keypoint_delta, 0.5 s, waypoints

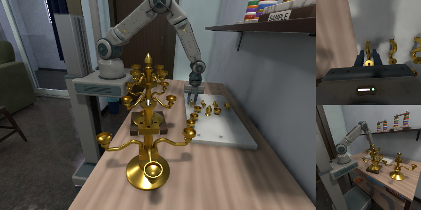R 218 397 833, 0 100 7, 99 1 -11, 25. Base. Camera 439, 2 45 89, 100 -3 0

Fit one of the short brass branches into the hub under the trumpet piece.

R499501501526501496476501502
